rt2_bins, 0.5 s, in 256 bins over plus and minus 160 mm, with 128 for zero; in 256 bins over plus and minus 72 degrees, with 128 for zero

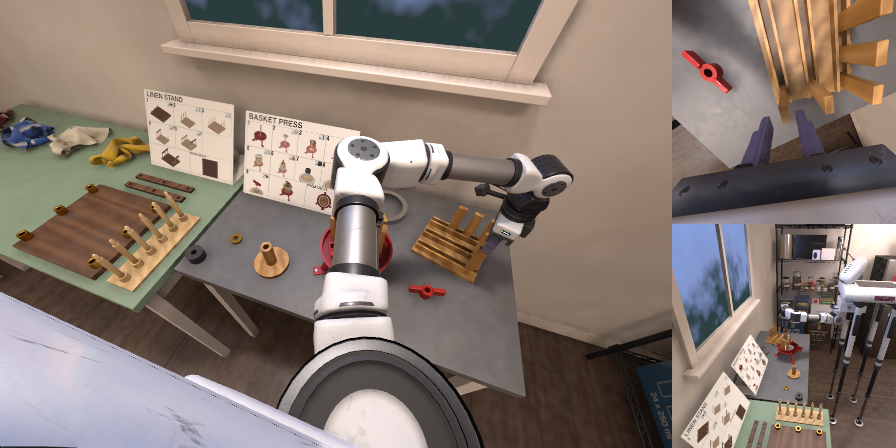R 727 -227 158, 0 0 -100, 96 -29 0, 30. Base. Camera 242 25 692, 60 21 -77, 33 -94 0

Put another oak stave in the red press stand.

0 128 128 106 128 128 128 185 128 128 128
